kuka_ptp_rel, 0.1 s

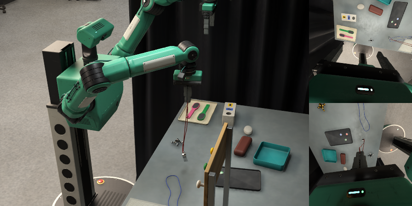R joints 141 30 -123 81 -48 94 -59, 598 -212 386, 0 0 -100, -99 -16 0, 1. L joints 151 9 -141 48 -26 111 -157, 597 178 564, 0 0 -100, 0 -100 0, 110. Torso joints 525. Base. Camera 992 -1720 1219, -30 83 -48, 95 32 -3

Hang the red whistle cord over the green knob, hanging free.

R: PTP_REL {A1 0.13, A2 -0.04, A3 0.02, A4 -0.14, A5 0.10, A6 0.17, A7 0.56}
R: GRIP(0.0)
